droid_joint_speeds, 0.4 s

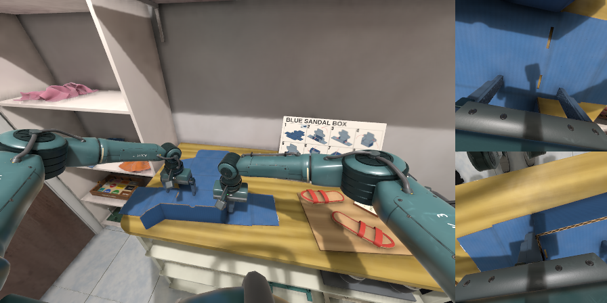R joints 85 1 -106 76 89 -73 74, 452 54 43, 1 0 -100, -2 100 0, 0. L joints 91 42 -120 79 -83 61 -144, 521 283 15, 1 0 -100, -1 100 0, 110. Torso joints 395. Base. Head 9 35. Camera 114 12 540, 81 13 -58, 15 -99 0

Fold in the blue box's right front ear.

[-0.07, -0.16, -0.01, 0.02, -0.08, 0.01, 0.20, 1.00, 0.00, 0.00, 0.00, 0.01, 0.00, 0.00, 0.01, 0.00, 0.000, 0.000, 0.000, 0.000, 0.00, 0.00]
